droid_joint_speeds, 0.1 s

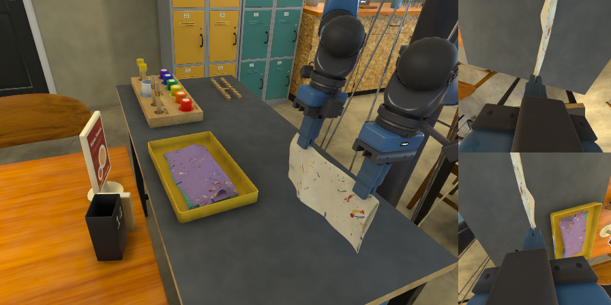R joints -49 18 86 -7 -98 -41, 416 137 172, 15 0 -99, 99 -1 15, 2. L joints 18 -5 115 3 -101 -107, 416 311 172, 15 0 -99, -99 0 -15, 2. Torso joints 802. Base. Camera 821 586 509, -37 -75 -54, -91 41 5

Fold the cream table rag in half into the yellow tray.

[0.34, -0.25, 0.37, -0.09, 0.07, -0.36, 1.00, -0.53, 0.01, 0.00, -0.05, 0.19, 0.52, 0.96, 0.000, 0.000, 0.000, 0.00]
